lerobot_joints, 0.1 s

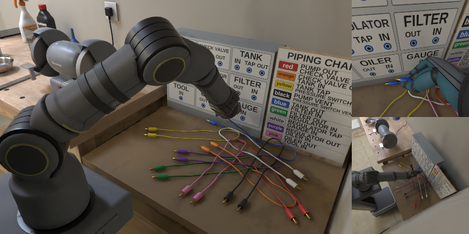R joints 48 50 35 94 67 11 -47, 618 -79 83, 28 65 -70, 86 -50 -12, 3, tips 14 29 105, 13 50 106, 6 38 53. Torso joints 543. Base. Camera -119 -434 550, 69 51 -51, 59 -81 -1
{"j1.pos": 47.7, "j2.pos": 50.2, "j3.pos": 34.8, "j4.pos": 94.4, "j5.pos": 66.9, "j6.pos": 10.5, "j7.pos": -47.3, "grip.pos": 3, "thumb_x.pos": 13.8, "thumb_y.pos": 28.6, "thumb_z.pos": 104.6, "index_x.pos": 13.0, "index_y.pos": 49.9, "index_z.pos": 105.6, "middle_x.pos": 5.6, "middle_y.pos": 37.9, "middle_z.pos": 52.7, "t1.pos": 542.7, "forward.pos": 0.0, "left.pos": 0.0, "turn_left.pos": 0.0}

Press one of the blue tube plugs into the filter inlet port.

{"j1.pos": 56.8, "j2.pos": 47.8, "j3.pos": 48.3, "j4.pos": 102.9, "j5.pos": 70.6, "j6.pos": -11.5, "j7.pos": -38.4, "grip.pos": 0, "thumb_x.pos": 15.9, "thumb_y.pos": 47.6, "thumb_z.pos": 97.1, "index_x.pos": 16.6, "index_y.pos": 30.9, "index_z.pos": 97.1, "middle_x.pos": 5.6, "middle_y.pos": 37.9, "middle_z.pos": 52.6, "t1.pos": 542.7, "forward.pos": 0.1, "left.pos": 0.1, "turn_left.pos": 0.0}
